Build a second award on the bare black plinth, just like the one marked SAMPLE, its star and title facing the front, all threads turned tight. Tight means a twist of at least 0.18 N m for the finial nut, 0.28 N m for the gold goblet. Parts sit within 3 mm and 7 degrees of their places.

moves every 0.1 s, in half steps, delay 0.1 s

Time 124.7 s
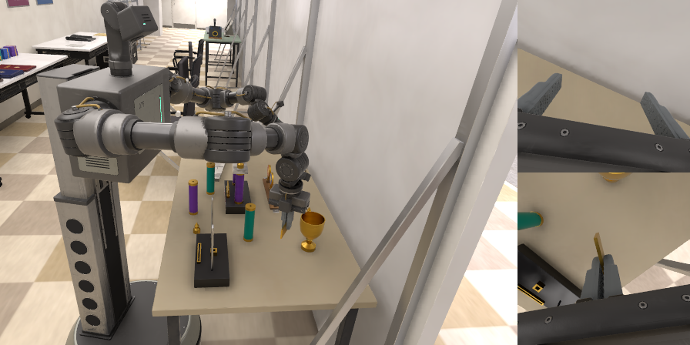C526 R534656477504600508591500459003e487569431 L553642638577557528535500406110e459614667

B461500501
L488492499 B449500501
B444500501
B446500500
R504502500 B452500500
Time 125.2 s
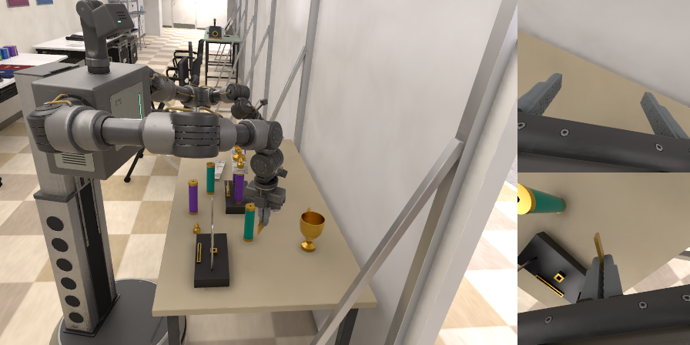C526 R510655481504600508591499459003e463569435 L528642642577557529535500406110e433614671

B465500500
B480500500
hold
hold
hold
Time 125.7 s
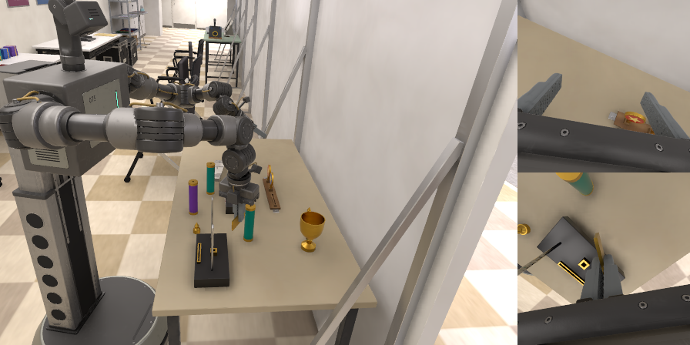C526 R498655482504600508591499459003e453569436 L516642644577557528535500406110e424614672

hold
hold
R477506496500490500500
R459520494500480500500
R441532490500472500500
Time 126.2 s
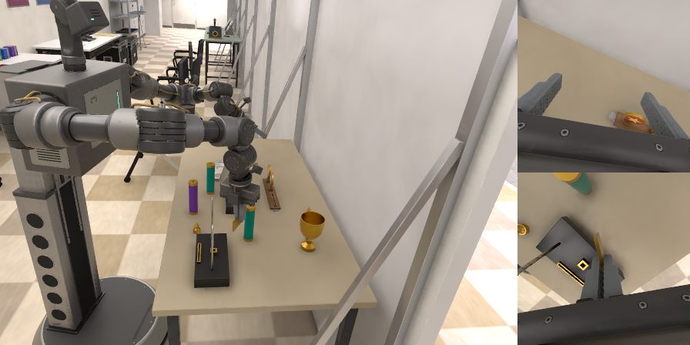C526 R496657482504600508593500463003e453570434 L517642644577557528535500406110e424614672

R430534489500466500500
R422536488500464500500
R422536490500462502500
R422538488500464502500
R428538490500464500500e489514475
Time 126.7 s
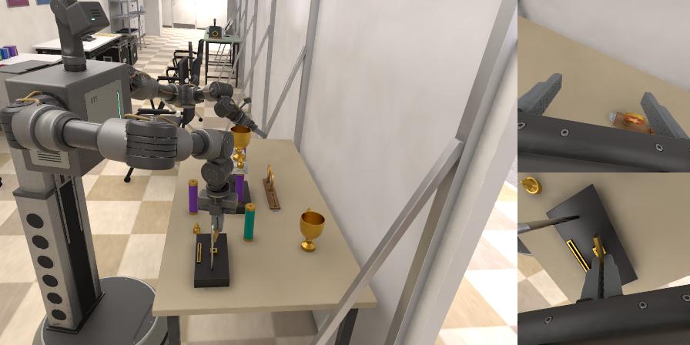C526 R478666480501600508600500493003e449575424 L517642644577557528535500406110e424614672

R441544492500472500500
R457546495500480502500
R475546497500490502500
R492536499500496500500
R500522500
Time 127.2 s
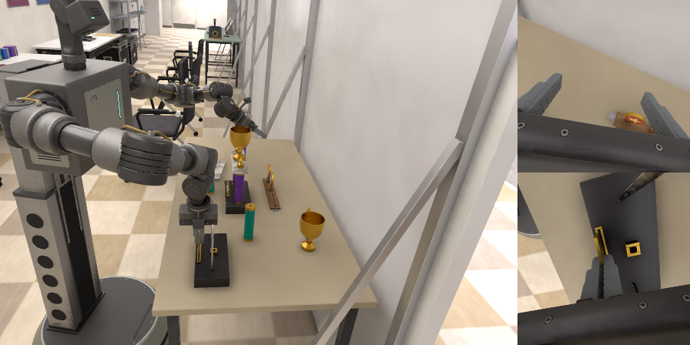C526 R467677478499600509599500511003e448581421 L517642644577557528535500406110e423614672

R500510500
hold
hold
hold
R500500500
R502502500
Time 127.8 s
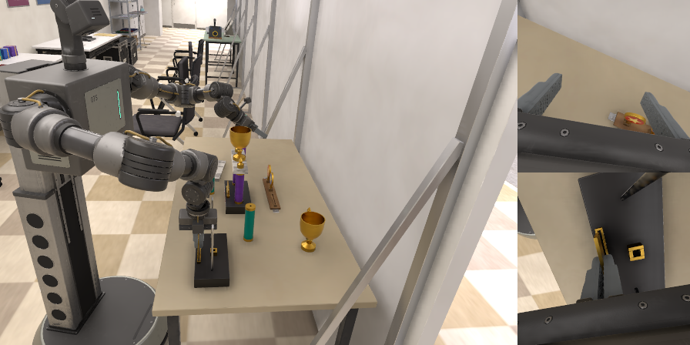C526 R467679478499600509599500511003e448582421 L517642644577557528535500406110e423614672

R502504500498500500500
R500504500
R500506500
R500506500
R500506500
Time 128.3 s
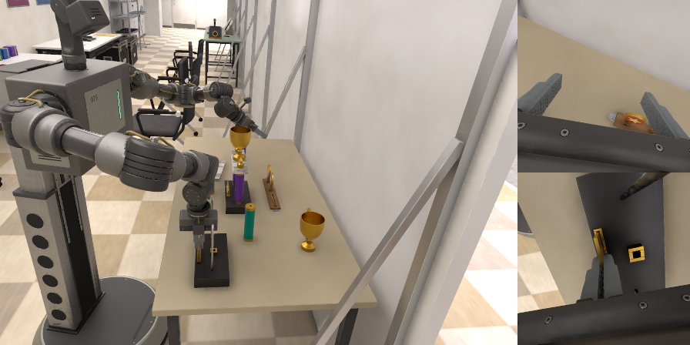C526 R467681478499600508599500511003e449583422 L517642644577557528535500406110e423614672

R500504500
R500504500
R500506500
hold
hold
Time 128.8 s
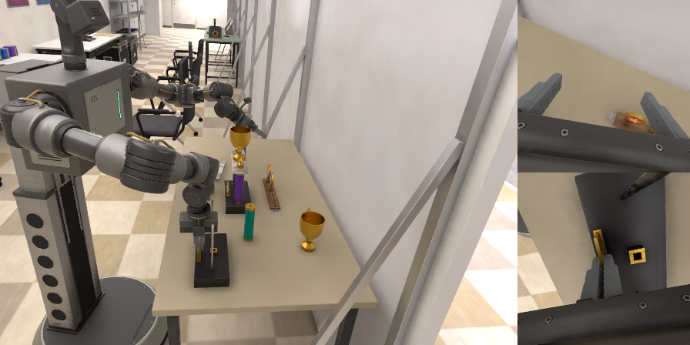C526 R467682478499600508599500511003e449584423 L517642644577557528535500406110e423614672

hold
R500504500 Le510510497
R500510500
hold
R500502500
hold
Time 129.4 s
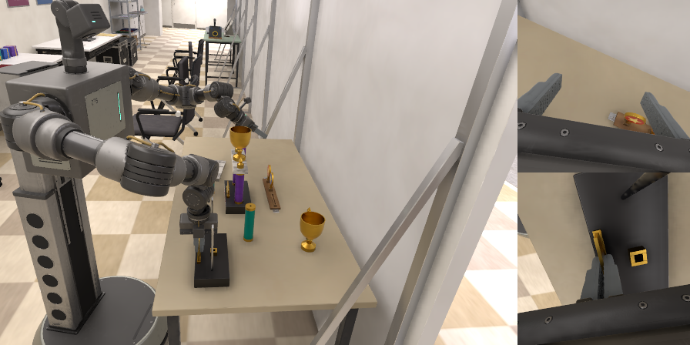C526 R467683478499600508599500511003e449586422 L517642644577557528535500406110e424615672

hold
hold
R500502500500500500518 L500500500500500500460
L500500500500500500460
L500500500500500500460
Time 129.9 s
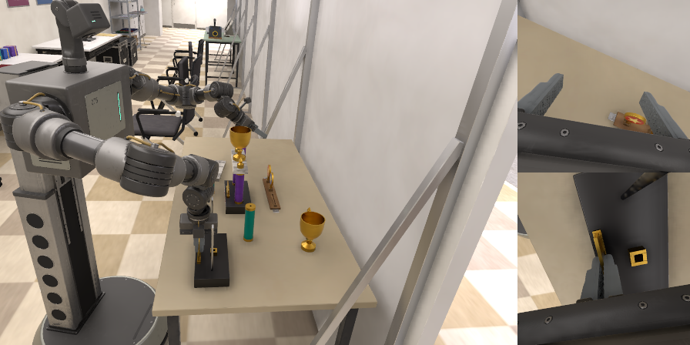C526 R467684478499600508599500511013e449586422 L517642644577557528535500406092e424615672

L500500500500500500460
L500500500500500500462
hold
hold
hold
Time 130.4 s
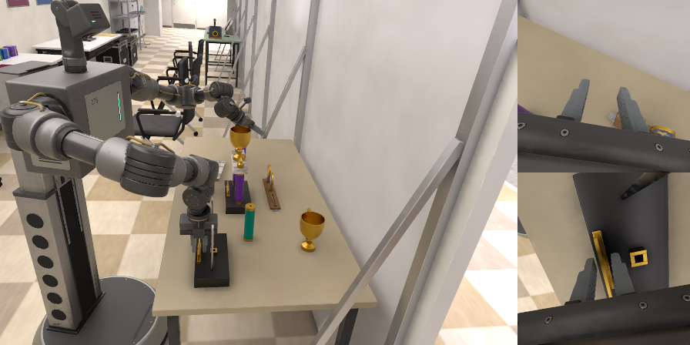C526 R467684478499600508599500511021e449586422 L517642644577557528535500406039e424615672

R500486498 L503502492502508504500
R500464496 L508508477505522510500
R510444495498500496500 L511512469509532513500
R528436495497500490500 L512514464510538515500
R552436494494502481500 L512512464510538515500
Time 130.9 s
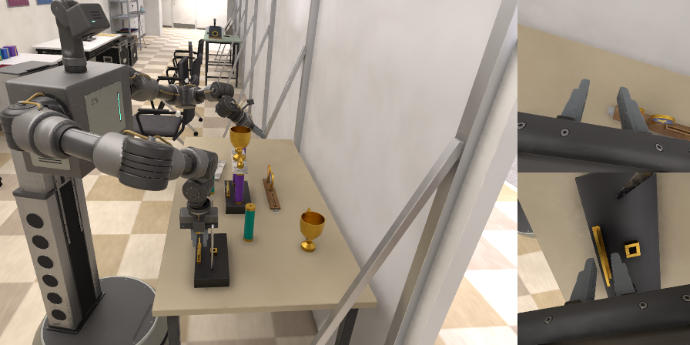C526 R469674477502600507599497511021e448579421 L519644639576562517516507402039e424615672

R573440490493502471500 L512512464508538515500
R585444487492502465500e499454506 L512514462510538517500
R586444481492502465500 L510516463510538517500
R584444475490504463500 L510514463510538515500
R581442465490504463500 L510514465510538515500e525488489
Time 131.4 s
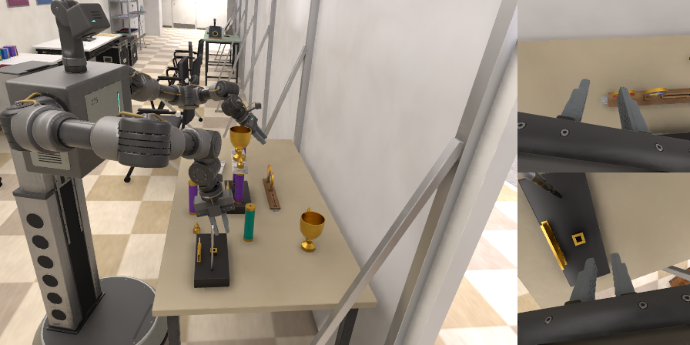C526 R490660473530595499595470510021e448569422 L522648629569572498481516403039e429614669

R573442454490502463500 L510514465510538515500e531482487
R562444437490502463500 L508514465510536517500e533474488
R544448427492502463500 L508514465510536517500e535468488
R527448419492504461500 L508512467510538517500e539460486
R515448414490504461500 L506512467508538515500e536464484
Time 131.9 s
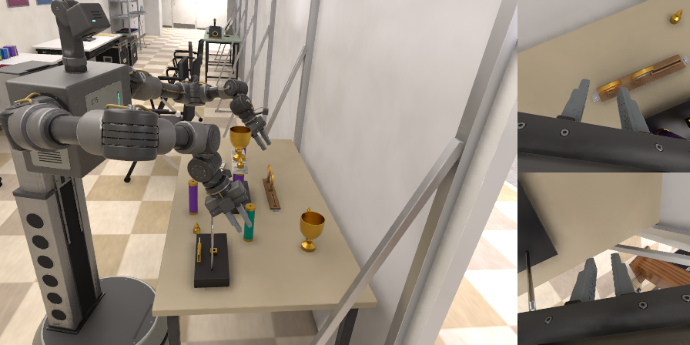C526 R504646458559580491581442512021e441564413 L524652621555582485449519416039e438608666

R505448415490504463500 L506512467508538515500e542464477
R499448416490502465500 L506514467510536515500e543466473
R495450416492502465500 L509512469510536515500e547460469
R493464434493502473500 L506512467510536517500e548462463
R494482464 L507512469510538517500e550456458
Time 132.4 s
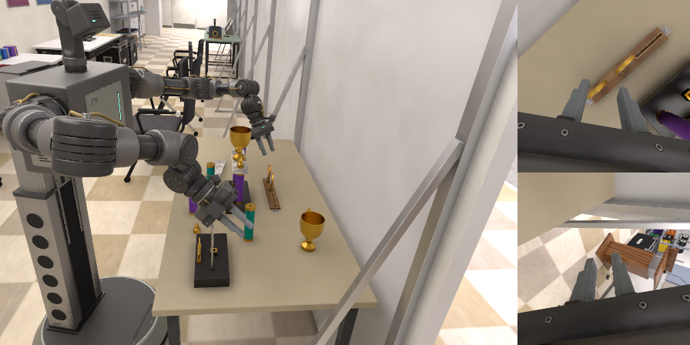C526 R503633437580558484560422515021e426564395 L526655613537590476422516439039e449598659

L507514469510538515500e551456454
L509514473510536515500e549458448
L507514471510536517500e552454438
L507512469510538517500e553456428
L507514469510538515500e554460424
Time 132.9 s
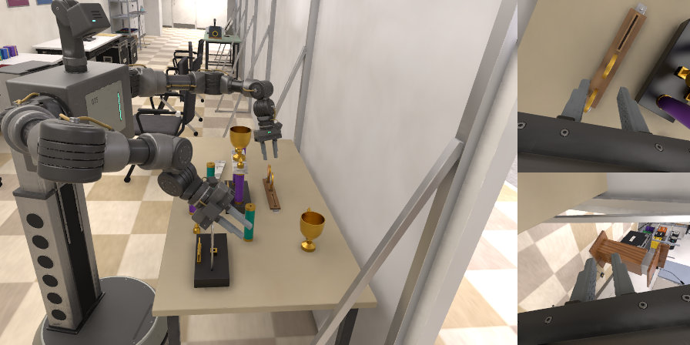C526 R503633436580557483559421516021e425565394 L528659605515596475405507469039e461587644

L507520469510536515500e549472412
L507532475509528511500e540484421
L506546479507516507500e528498441
L503544488502506502500e511508473
L499524494500502500500e503510492
